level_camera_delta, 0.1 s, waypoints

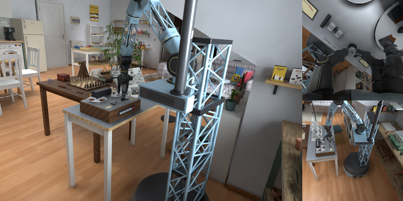R -180 480 1476, 0 100 0, -20 0 98, 20, tips 0 -24 176, 30 95 177, 0 19 178, -30 103 173. Base. Camera 630, 3 33 95, 100 -8 0

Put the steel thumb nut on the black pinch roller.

R500501500500578499486t500513496i500501500m500481492r500505497 B500500500
